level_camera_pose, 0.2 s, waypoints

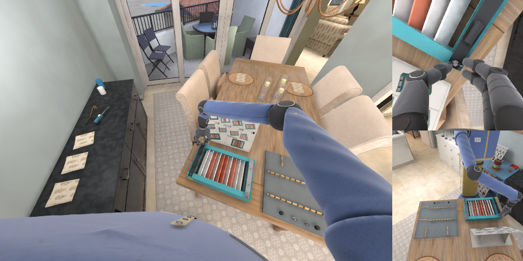R 47 886 632, 0 100 0, -99 0 -11, 22, tips 0 -23 177, 15 20 178, -15 21 178. Base. Camera 975, 0 76 65, 100 0 0
R512721408500600500401500489022t500500500i500500500m500500500 B500500500

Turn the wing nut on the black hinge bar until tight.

R512722408500600499401500489013t500505498i500496499m500497499
